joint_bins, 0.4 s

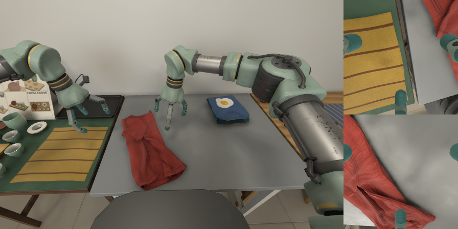R joints 101 11 -100 73 -100 96 -23, 556 -3 77, -6 13 -99, -60 -80 -7, 126, tips 0 -71 146, 62 36 147, -61 35 146. L joints 109 55 -103 96 -103 97 -60, 515 298 114, 7 -20 -98, 34 -92 21, 103, tips 0 60 146, 51 -30 147, -52 -29 147. Torso joints 242. Base. Camera 110 -1 485, 74 -2 -67, -3 -100 0

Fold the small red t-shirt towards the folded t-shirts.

128 128 128 128 128 128 128 228 128 127 128 129 128 128 127 129 128 127 127 129 129 128 127 134 190 128 130 128 129 127 128 126 126 128 128 128 128 128
